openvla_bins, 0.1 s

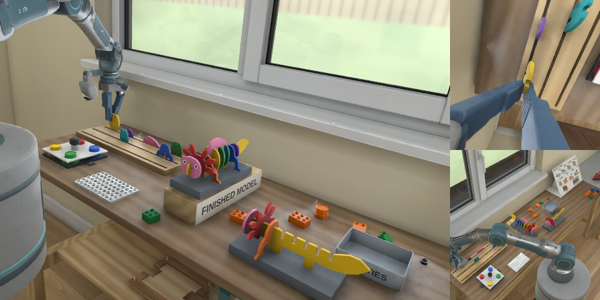R -445 -127 1382, -10 93 35, -59 23 -77, 5. Base. Camera 481, 10 -93 -35

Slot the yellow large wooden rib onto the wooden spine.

134 116 118 128 132 130 0 128 128 128
